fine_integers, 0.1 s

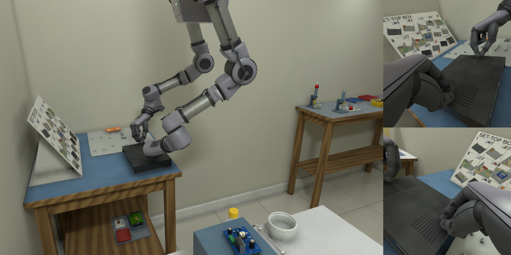R 241 -128 53, -6 37 -93, 82 54 17, 0, tips 15 43 123, 21 52 125, 5 46 122, -12 44 54, -28 41 49. L 185 58 54, 4 -48 -88, -90 36 -24, 0, tips 16 -42 123, 21 -52 126, 5 -44 121, -12 -44 54, -28 -41 49. Base. Camera 189 1105 566, -14 -93 -34, -99 15 1
24132,-12825,5310,-13274,-25537,-4540,0,1521,4294,12284,2084,5199,12519,500,4583,12215,-1189,4377,5396,-2799,4117,4909,18526,5813,5361,15244,-23914,6453,0,1558,-4217,12260,2085,-5229,12582,500,-4429,12139,-1187,-4360,5426,-2796,-4098,4899,0,0,0

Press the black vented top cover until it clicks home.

24053,-12845,5002,-13270,-25532,-4538,0,1419,4225,12275,2084,5199,12619,500,4955,12499,-1189,4277,5696,-2799,4017,5209,18299,5805,4962,15266,-23859,6444,0,1433,-4212,12224,2089,-5074,12602,500,-5029,12531,-1187,-4160,5926,-2796,-3898,5299,23,-2,1
